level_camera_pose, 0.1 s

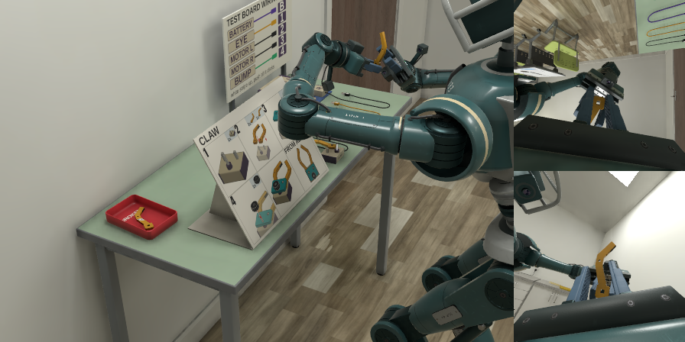R 322 677 1754, -49 -62 -62, -38 -49 79, 34. L 292 707 1754, 77 44 47, -45 -14 88, 21. Base. Camera 999, -2 50 86, 100 3 0
R581669689451438438462451579034 L573677688577544547455486588021 B500500500

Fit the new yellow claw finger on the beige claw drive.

R580668688 L573677688577544547455486588000
